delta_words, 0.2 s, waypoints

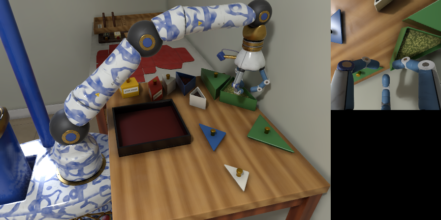R 258 436 748, 1 100 1, 74 -1 67, 32, tips 0 -24 132, 21 12 132, -21 12 132. Base. Camera 1384, -1 56 83, 100 2 0

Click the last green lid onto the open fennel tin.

R right 20 down 14 near 54 cw 10 open 1t500500500i500500500m499501500 B500500500
